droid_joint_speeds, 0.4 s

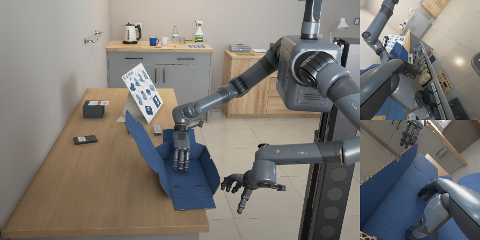R joints 37 29 -57 88 73 -57 -52, 500 22 818, 6 2 -100, -13 99 1, 78, tips 17 -1 123, 28 94 125, 6 94 124, -17 94 121. L joints -44 46 -3 129 81 -44 -87, 285 260 811, 31 -9 -95, -26 95 -17, 94, tips 17 9 123, 28 -100 125, 6 -103 125, -18 -102 121. Torso joints 738. Base. Camera 383 1426 1519, 9 -94 -34, -99 -10 3

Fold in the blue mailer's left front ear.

[0.00, 0.01, 0.00, 0.00, 0.01, 0.00, -0.01, 0.34, 0.000, 0.000, 0.000, 0.000, 0.003, 0.001, 0.000, 0.000, 0.000, 0.000, 0.000, 0.000, 0.30, -0.02, -0.11, -0.02, -0.44, -0.03, 0.74, 0.02, 0.000, 0.000, 0.000, 0.000, 0.000, 0.000, 0.000, 0.000, 0.000, 0.000, 0.000, 0.000, 0.000, 0.000, 0.000, 0.000]
